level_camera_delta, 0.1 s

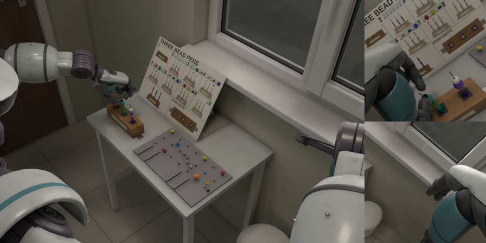R 345 648 507, -1 100 -1, 64 1 77, 119, tips 21 -14 152, 30 130 154, 6 130 155. L -250 972 1210, 5 100 4, -82 6 -57, 6, tips 24 -39 134, 26 -77 135, 9 -54 92. Base. Camera 1823, 0 67 74, 100 0 0

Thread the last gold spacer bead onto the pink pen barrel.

R500500500 L500488500500500500501t500499500i500499500m500500500 B500500500
